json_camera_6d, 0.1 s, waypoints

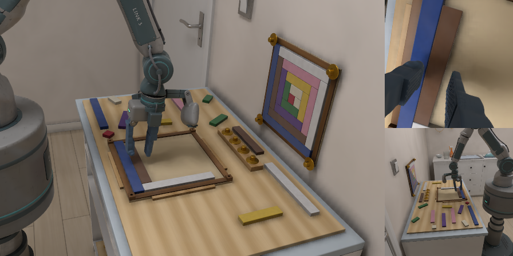R -130 63 1076, -17 88 44, 91 -2 40, 34. Base. Camera 1446, 6 -87 -49
{"arm": {"position": [-0.130, 0.063, 1.076], "rotation": [-0.364, -0.476, 0.800, 0.915, -0.023, 0.403], "gripper": 0.034}, "base": [0.000, 0.000, 0.000]}

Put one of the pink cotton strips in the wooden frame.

{"arm": {"position": [-0.125, 0.047, 1.092], "rotation": [-0.366, -0.470, 0.803, 0.913, -0.016, 0.407], "gripper": 0.033}, "base": [0.001, 0.000, -0.001]}
